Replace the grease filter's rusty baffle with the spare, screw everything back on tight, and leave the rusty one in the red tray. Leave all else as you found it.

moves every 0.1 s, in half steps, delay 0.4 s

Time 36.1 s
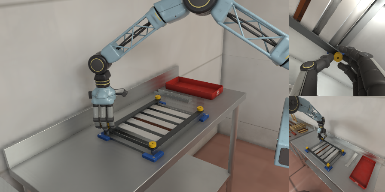C524 R451652523500600497504497400023t500479676i530514676m500526679r470514676e548524506

R497500497500404500500t500505498i500501500
R497500497500418500500
R499500499500438500500
R500500500500466500500m500485496
Rt500507498i500499500m500484495r500499500
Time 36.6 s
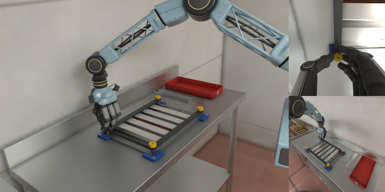C524 R450652522503600498580497440023t500480676i530514677m500526679r470514676e549528514

hold
hold
R500496500t500505499m500490497
R503494500t500501500m500497500
R503494500500502500500t500499500i500501500m500501500r500501500
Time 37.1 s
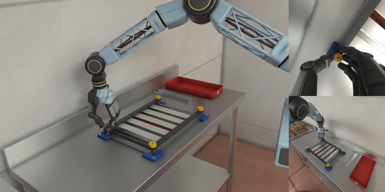C524 R450652522504600500598496482023t500480676i530515677m500526679r470514677e550530517

R501496501500506500500i500502500r500502500
R501498501500528500500t500500499m500501499
R501500501500552500500t500499499i500503500m500501499r500503500
R503500500500576500500t500496499i500505500m500504499r500504500
R503500500500592500500t500492500i500510501m500507500r500510501
R503498500500598500500t500491500i500510501m500505500r500510501
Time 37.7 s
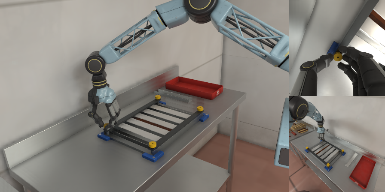C524 R450651522504600500598496480026t500478676i530514677m500527679r470514676e550530517

R503498500500600500500t500495500i500508501m500501500r500508501
R501500499500600500500m500497500
R503500500500600500500
R503500500500598500500m500496499r500502500
R503500500500600500500
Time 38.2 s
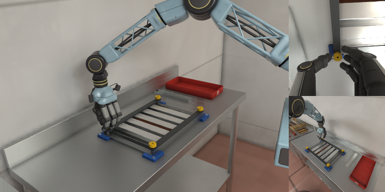C524 R450651522502600497564496424038t500471676i530523677m500533679r470523677e549526512

R501500499500600500500
R501498499500600500500m500499500e489484451
R501500499500598500500
R500500497500598500500
R501500499500600500500
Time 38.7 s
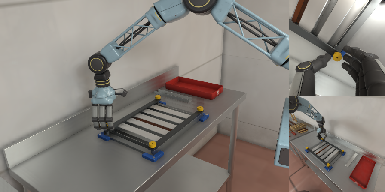C524 R451651522499600496481496402036t500469676i530527678m500529678r470528678e548522504

R501498499500600500500
R500498497501600499500
R500500497501598499500
R500500497500598500500
R501500499500598500500
